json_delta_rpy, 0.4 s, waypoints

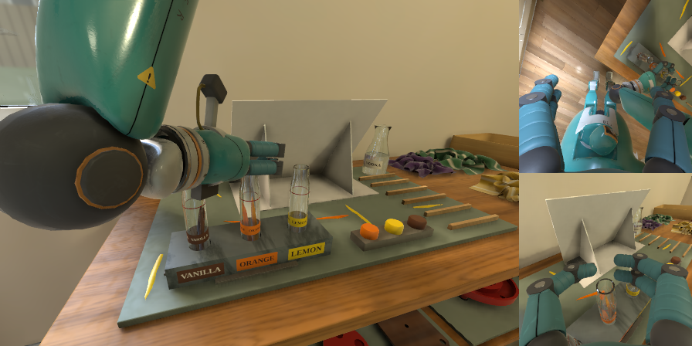R 405 -292 204, 32 -93 -20, -95 -32 -1, 21, tips 0 -20 130, 12 19 131, -12 18 131. L 439 -22 429, 1 0 -100, 0 -100 0, 126, tips 0 75 145, 12 -74 147, -12 -74 147. Base. Head -46 21. Camera 173 -67 292, 65 -67 -36, -72 -70 0

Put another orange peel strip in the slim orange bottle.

{"right": {"position": {"x": 5.4, "y": -4.2, "z": 13.2}, "rotation": {"roll": 6.7, "pitch": -1.9, "yaw": -3.0}, "thumb": {"thumb_x": 0.0, "thumb_y": 0.0, "thumb_z": 0.3}, "index": {"index_x": 0.0, "index_y": -0.3, "index_z": 0.2}, "middle": {"middle_x": 0.0, "middle_y": 0.1, "middle_z": -0.1}}, "head": {"pan": 0.1, "tilt": -0.1}}
